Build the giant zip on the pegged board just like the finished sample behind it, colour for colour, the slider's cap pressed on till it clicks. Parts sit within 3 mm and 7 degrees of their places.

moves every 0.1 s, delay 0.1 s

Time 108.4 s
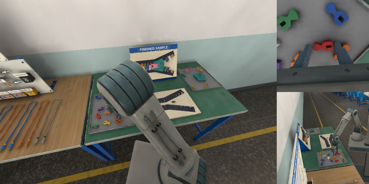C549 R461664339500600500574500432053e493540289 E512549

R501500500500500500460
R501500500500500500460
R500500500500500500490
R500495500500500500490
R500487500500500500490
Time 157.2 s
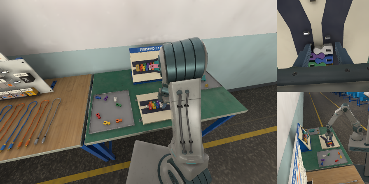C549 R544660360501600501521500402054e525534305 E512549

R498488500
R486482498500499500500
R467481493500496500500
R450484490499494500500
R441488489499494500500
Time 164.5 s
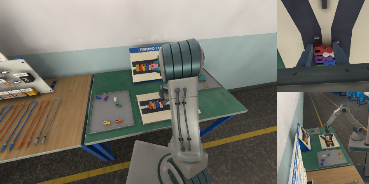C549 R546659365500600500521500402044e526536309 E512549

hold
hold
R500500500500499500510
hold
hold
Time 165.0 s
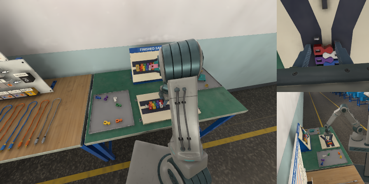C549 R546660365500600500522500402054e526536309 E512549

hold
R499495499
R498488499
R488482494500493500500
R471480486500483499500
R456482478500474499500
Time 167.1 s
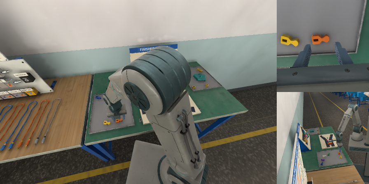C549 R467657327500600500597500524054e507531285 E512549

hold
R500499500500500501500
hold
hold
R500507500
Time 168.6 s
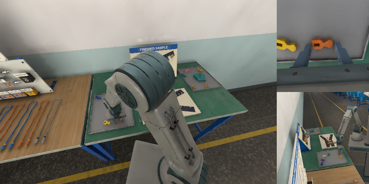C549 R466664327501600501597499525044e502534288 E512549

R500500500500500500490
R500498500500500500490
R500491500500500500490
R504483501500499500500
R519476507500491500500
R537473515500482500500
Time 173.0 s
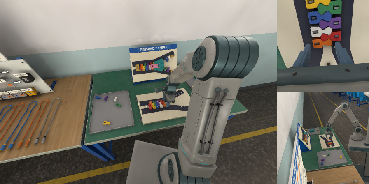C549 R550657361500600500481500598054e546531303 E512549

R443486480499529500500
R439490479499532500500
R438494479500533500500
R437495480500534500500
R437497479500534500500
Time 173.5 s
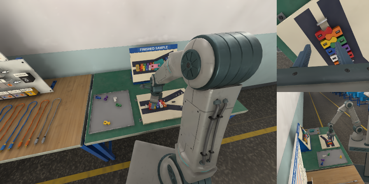C549 R522650352500600500530500595054e534526293 E512549

R437498479499534501500e472500489
R437499479499534501500
R436501479500534500500
R437502479500533500500
R437503479500533500500
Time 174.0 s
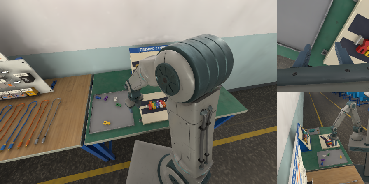C549 R490649341500600500579500561054e520527287 E512549

R437505479500534501500
R437507480500534501500
R440510480499532501500
R446513482500529500500
R461515487500521500500
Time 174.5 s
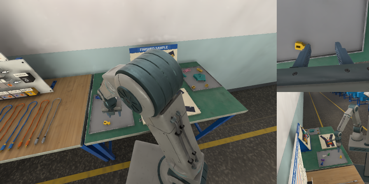C549 R458652330500600500600500507054e502533284 E512549

R477513492500513501500
R491508498
hold
hold
R501500500500500500500
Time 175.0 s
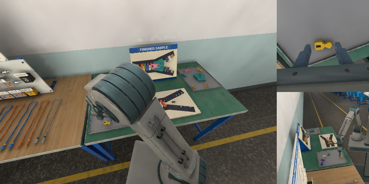C549 R446658326500600500599500486054e493538283 E512549

R501501500
R500506500
R500512500
R500515500501500499500
R501514500
hold
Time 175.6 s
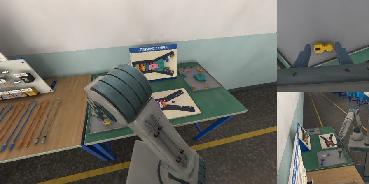C549 R446662326500600500599500486054e491539284 E512549

R501503500
R500500500
hold
R500500500500500500460
R500499500500500500460
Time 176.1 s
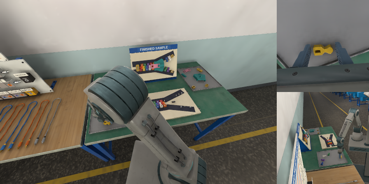C549 R446664326501600501599499486051e490540285 E512549

R500499500500500500460
R500500500500500501490
R501499500500500500490
R501492500500500500490
R503483501500501500500
R518477506500506500500
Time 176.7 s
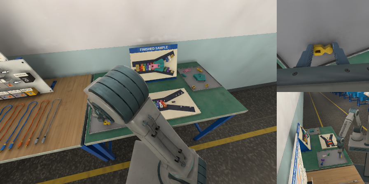C549 R446663326501600501599500486044e490540284 E512549

R536475513500511500500
R550479518500516500500
R556485521500518500500e527485498
R558491522499519500500e524489501
R558493522499519500500
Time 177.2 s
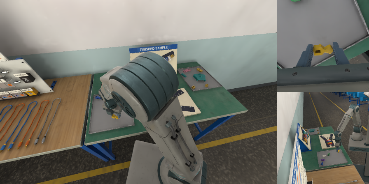C549 R464652333500600501594500466044e503532282 E512549

R559494522500519500500
R559495522500519499500
R559497521500519499500
R558499522500519500500
R558499522500519500500
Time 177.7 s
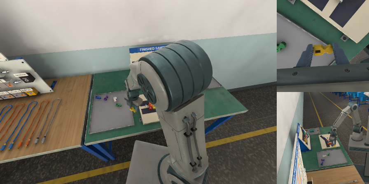C549 R495649344500600500577500436044e514528285 E512549

R559499522500519500500
R559500522500519500500
R559502522500519500500
R559503522500519499500
R557504522500519499500
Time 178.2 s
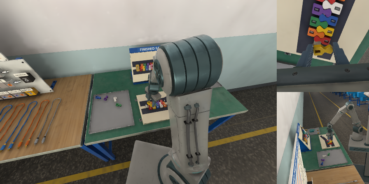C549 R525649356499600500551500414044e522529293 E512549

R556506521500518500500
R552508519501517500500
R539510514501512500500e506512523
R523509509500507500500
R509506504500503500500
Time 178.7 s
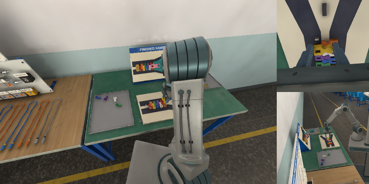C549 R551653366500600500524500403044e527534306 E512549

hold
hold
R500500500
hold
R500503500500500499500
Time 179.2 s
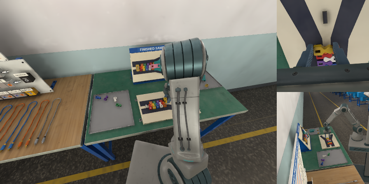C549 R554654367500600500521500402044e527535308 E512549

R499506499
R499509499
R499509500
R499510500
R499510500
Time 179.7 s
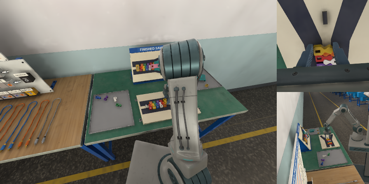C549 R554657367500600500521500402044e526537310 E512549

hold
hold
R500500500
hold
R500500500500500500510
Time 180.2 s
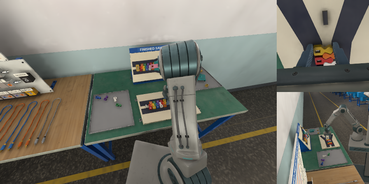C549 R553660367500600500521500402044e526538312 E512549

hold
hold
hold
R500499500
R499492500
R494484500501498500500
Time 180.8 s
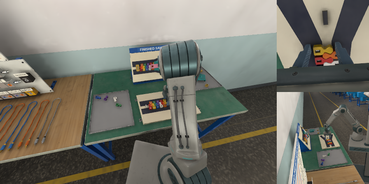C549 R553660367501600500521500402054e526538312 E512549

R476480498500492500500
R456481497500485500500
R442485497500480500500
R438489496500478500500
R437493496500478500500
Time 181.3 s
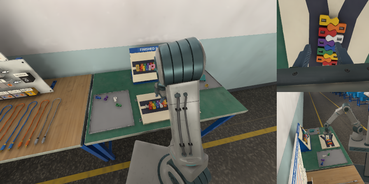C549 R535651366500600501542501409054e522533303 E512549

R435496496500478500500
R435499496499478500500
R436500497499477500500
R436501497500477500500
R436502496500478501500
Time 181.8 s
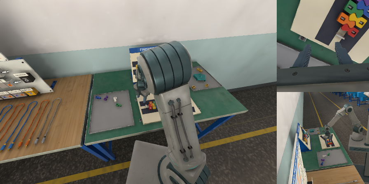C549 R502650364501600500574499433054e513533297 E512549

R436504496500478501500e475511500
R437507497500478501500
R439511496500479500500
R445514497500481500500
R461515498500486501500
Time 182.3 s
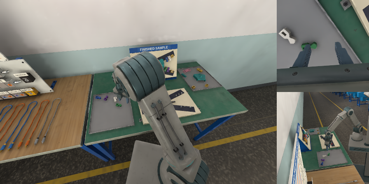C549 R469653361501600500594499466054e500540298 E512549

R478514499500492501500
R492509499
hold
hold
hold
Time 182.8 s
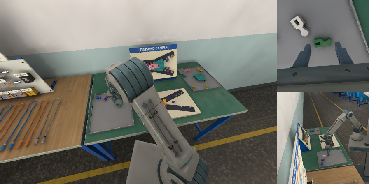C549 R461658361500600500597500476054e495545301 E512549

hold
hold
R500506501
R501513501
R501516500
R501514500501500499500
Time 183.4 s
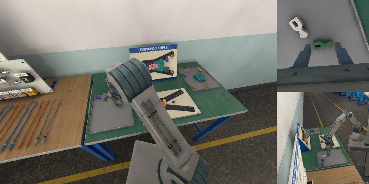C549 R461662361500600500597500476054e494546302 E512549

R500508500
R500503500500500500500
hold
hold
R500500499500500500460
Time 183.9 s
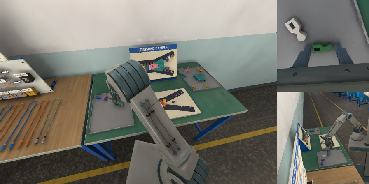C549 R461665361500600500597500476054e493548303 E512549

R500500500500500500460
R500500500500500500460
R500500500500500500490
R500498500500500500490
R500491500500500500490
R504483500500498500500
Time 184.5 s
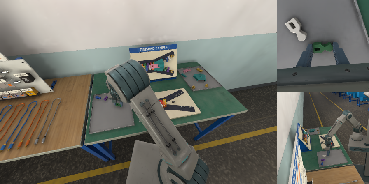C549 R461664361501600500597500476044e493548303 E512549

R521476499500491500500
R541475499500484500500
R556480500500478500500
R562486499500475500500
R564491499500474500500
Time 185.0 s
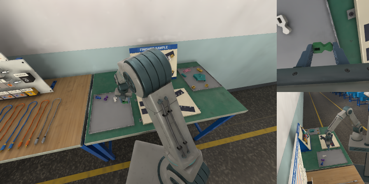C549 R478654361500600501600500501044e504539300 E512549

R565492499500474499500
R565494499500473499500
R564496499499473499500
R565497499499473500500
R565498500500474500500e529494497
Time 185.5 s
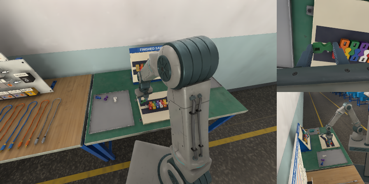C549 R511650361500600500589499546044e524531299 E512549

R565499499500474500500e527495498
R564500499500473500500
R565501499500473500500
R565502499500473499500
R564502499500473499500
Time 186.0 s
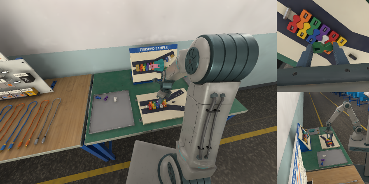C549 R545650360500600500558500581044e540528298 E512549

R564504500500474499500
R563506499500475500500
R558508499500476500500
R542509500500482500500
R525510500500489500500
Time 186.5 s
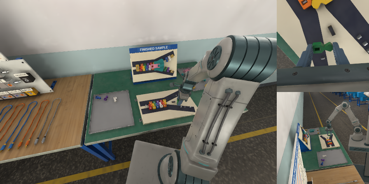C549 R576653360500600499517501599044e555531301 E512549

R511507500
hold
hold
hold
hold
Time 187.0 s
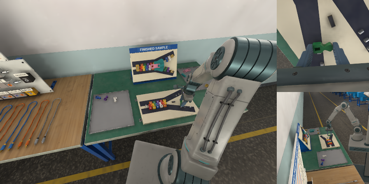C549 R580656360500600500511501599044e560533303 E512549

hold
R500504499
R500508499
R500510499
R500509500
R500508500
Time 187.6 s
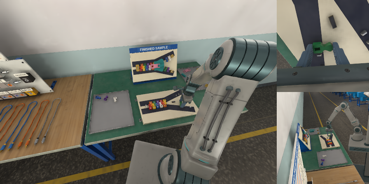C549 R580659360500600499511501599044e560533305 E512549

R500507500
hold
hold
R500500500
hold
R500500500500500500510
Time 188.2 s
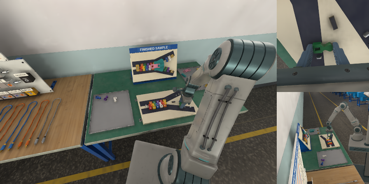C549 R580661360500600499511501599044e561535307 E512549

R500500500500500500509
hold
hold
R500499500
R499491500
R494484501500501500500
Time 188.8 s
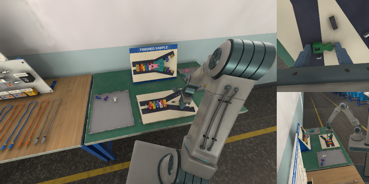C549 R580661360500600499511501599053e561535307 E512549

R475480503500507499500
R455483506500514499500
R440487508500517500500
R436491507500519500500e466495496
R435493507500519500500e466498498
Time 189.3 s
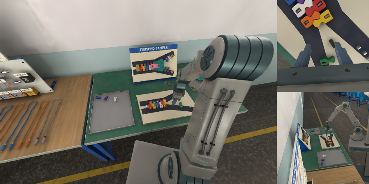C549 R561652362500600500530500595053e551531302 E512549

R433495508500520500500
R434496508500520501500
R434497508500520501500
R434497508500519501500
R434498508500519500500
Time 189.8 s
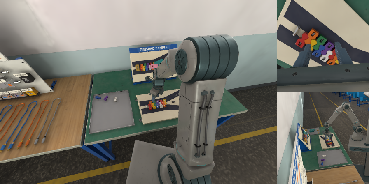C549 R527650366500600500561500579053e535530302 E512549

R434499508500520500500
R434500508500520500500
R434500508500519501500e464513506
R434500508500519501500
R434501508500520501500
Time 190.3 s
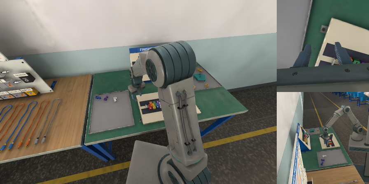C549 R493650370500600500584500554053e518536305 E512549

R435501508500520500500
R435502508500519500500
R434502508500519500500
R434504508500520501500
R434504509500520501500
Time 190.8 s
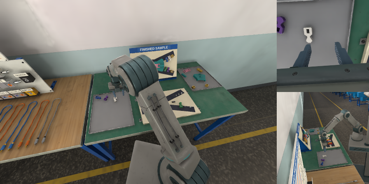C549 R459651374501600499598499521053e499547308 E512549

R435505509500519500500
R435507509500519500500
R437510508501518500500
R442512507501517501500
R459512505501513501500
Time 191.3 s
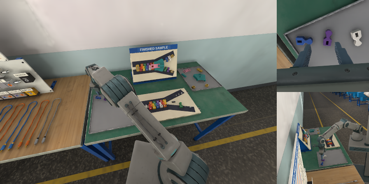C549 R425654378501600500599499488053e481568312 E512549

R476512504500508501500
R490507502
hold
hold
hold
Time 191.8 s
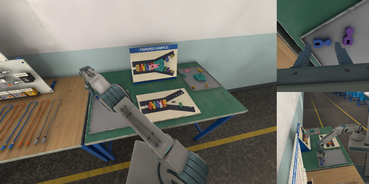C549 R416658379500600500598500478053e475583315 E512549

R500506501
R499513500501499500500
R499516500
R500513500
R501508500
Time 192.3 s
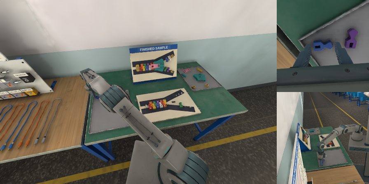C549 R416663379500600501598500479053e474584315 E512549

hold
hold
hold
R500499500500500500460
R500500500500500500460
R500500500500500500490
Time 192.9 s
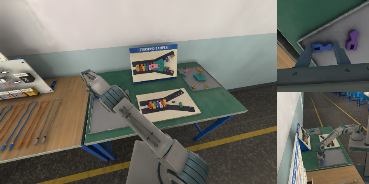C549 R416665379500600501598500479044e474585316 E512549

R501500500500500500490
R501498500500500500490
R501491500
R504482500500501500500
R522477501500503500500
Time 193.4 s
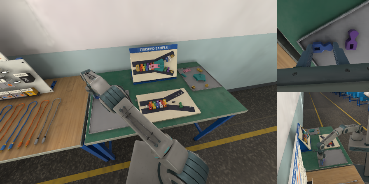C549 R416664379500600501598500479044e474584315 E512549

R543478500500506500500e516453488
R559482500500508500500
R564486499500510499500
R566491500500510499500
R566493500500510500500
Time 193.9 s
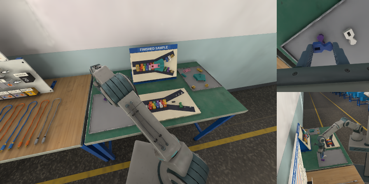C549 R437654379500600501595501468044e483563310 E512549

R566494500499509500500
R566495500499509500500
R566496501500510499500
R566497501500510499500
R566497500500510500500e524484498
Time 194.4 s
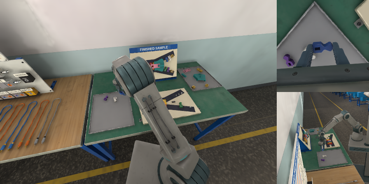C549 R471651380500600501588501452044e498547308 E512549

R566498500500509500500
R566498500500509500500
R566499501499510500500
R566500501499510500500
R566500501500510500500
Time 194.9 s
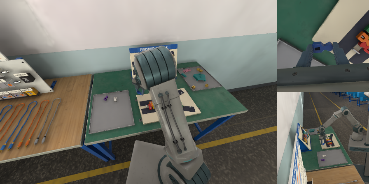C549 R505650380499600501578501438044e512540308 E512549

R566500500500510500500
R566500500500509500500
R566501501500509500500
R566502501500510500500
R566504501500510500500
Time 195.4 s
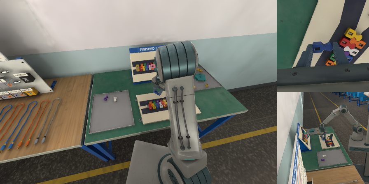C549 R539650381499600501567501425044e525538312 E512549

R566504501500509499500e523507514
R564506501500509499500e522509516
R558508500500509500500e523510516
R543509500500507500500
R528508500500504500500
